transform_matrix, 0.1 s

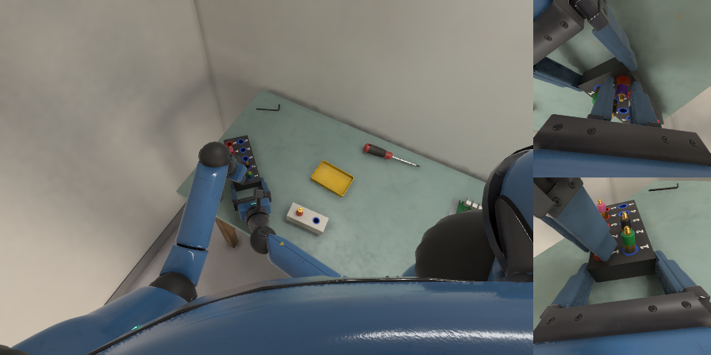R 496 -58 23, 94 0 -34, 0 -100 0, 90. L 520 -30 57, 24 -20 -95, 64 77 0, 26. Camera 94 -17 803, 47 -12 -87, -25 -97 0
right matrix: 0.337 0.004 0.942 0.496 0.001 -1.000 0.004 -0.058 0.942 0.000 -0.337 0.023; gripper: 0.090
left matrix: -0.731 0.639 0.239 0.520 0.608 0.769 -0.198 -0.030 -0.310 0.000 -0.951 0.057; gripper: 0.026

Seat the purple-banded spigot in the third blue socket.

right matrix: 0.337 0.003 0.941 0.497 0.001 -1.000 0.003 -0.058 0.941 0.000 -0.337 0.023; gripper: 0.080
left matrix: -0.731 0.639 0.240 0.520 0.608 0.769 -0.199 -0.030 -0.311 0.001 -0.950 0.057; gripper: 0.013
